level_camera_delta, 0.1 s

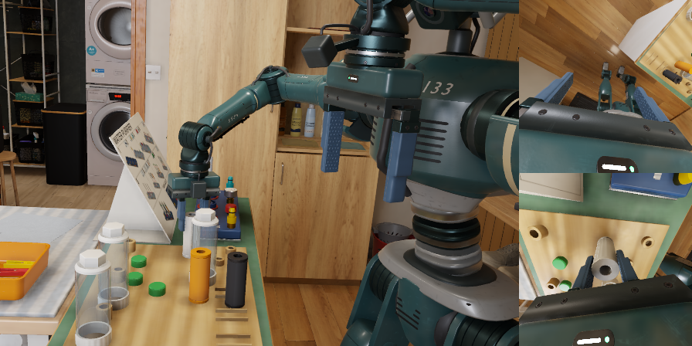R -127 429 1126, 0 100 0, 91 0 41, 39. L 123 140 558, 0 100 0, -43 0 90, 110. Base. Camera 515, 2 25 97, 100 -7 0

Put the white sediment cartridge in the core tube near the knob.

R500485504500499500495 B500500500
